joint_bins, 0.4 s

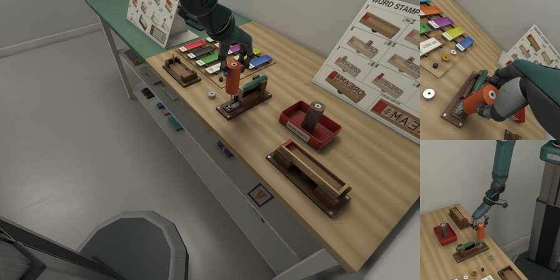R joints 27 67 104 -28 0, 540 -232 159, 0 0 -100, 89 -47 0, 32, tips 15 23 124, 23 69 125, 6 70 125. Torso joints 980. Base. Camera 44 -433 502, 55 31 -78, 48 -88 -1

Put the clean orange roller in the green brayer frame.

128 156 107 122 128 46 128 128 128 128 128 128 128 128 128 128 128 128 128
